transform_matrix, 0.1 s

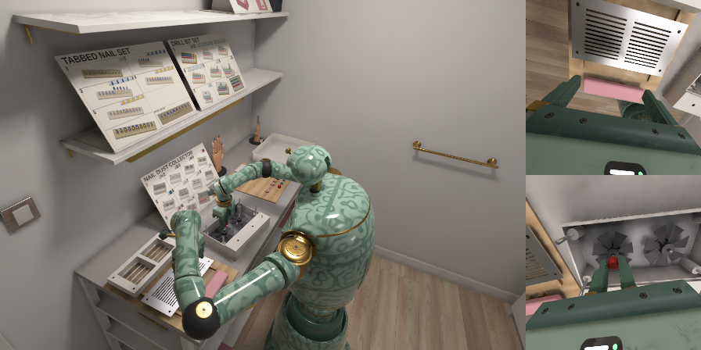R 480 23 88, 0 0 -100, -3 -100 0, 19. L 434 324 154, 0 1 -100, -1 -100 -1, 110. Base. Camera -11 819 971, 32 -78 -55, -91 -42 7
right matrix: 1.000 -0.026 -0.002 0.480 -0.026 -1.000 0.002 0.023 -0.002 -0.002 -1.000 0.088; gripper: 0.019
left matrix: 1.000 -0.010 0.005 0.434 -0.010 -1.000 0.007 0.324 0.005 -0.007 -1.000 0.154; gripper: 0.110
base: 0.000 0.000 0.000

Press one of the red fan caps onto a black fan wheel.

right matrix: 1.000 -0.026 -0.002 0.480 -0.026 -1.000 0.002 0.024 -0.002 -0.002 -1.000 0.075; gripper: 0.000
left matrix: 1.000 -0.010 0.005 0.434 -0.011 -1.000 0.007 0.324 0.005 -0.007 -1.000 0.154
